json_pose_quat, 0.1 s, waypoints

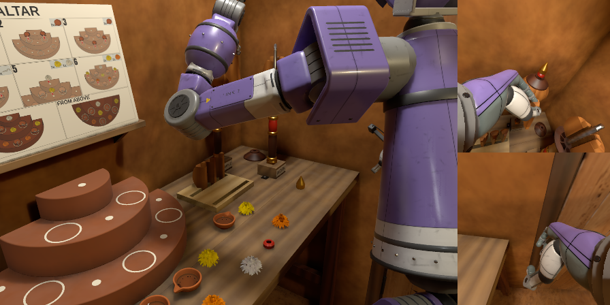R 435 -183 69, 34 22 -91, 54 -84 0, 30, tips 16 16 107, 16 78 108, 6 43 74, -10 40 66. L 547 302 464, 57 -56 -61, -67 -74 5, 2, tips 16 -34 124, 17 -57 126, 6 -45 63, -10 -43 56. Base. Camera -549 451 562, 92 -11 -37, -12 -99 -2
{"right": {"position": [0.435, -0.183, 0.069], "rotation": [0.060, -0.938, -0.277, -0.199], "gripper": 0.030, "thumb": [0.016, 0.016, 0.107], "index": [0.016, 0.078, 0.108], "middle": [0.006, 0.043, 0.074], "ring": [-0.010, 0.040, 0.066]}, "left": {"position": [0.547, 0.302, 0.464], "rotation": [0.181, 0.840, -0.312, 0.404], "gripper": 0.002, "thumb": [0.016, -0.034, 0.124], "index": [0.017, -0.057, 0.126], "middle": [0.006, -0.045, 0.063], "ring": [-0.010, -0.043, 0.056]}, "base": [0.000, 0.000, 0.000]}

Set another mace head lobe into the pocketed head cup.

{"right": {"rotation": [0.060, -0.938, -0.277, -0.198]}, "left": {"position": [0.622, 0.227, 0.471], "rotation": [0.199, 0.835, -0.307, 0.412], "gripper": 0.000, "thumb": [0.018, -0.049, 0.119], "index": [0.019, -0.041, 0.119]}, "base": [0.000, 0.000, -0.001]}
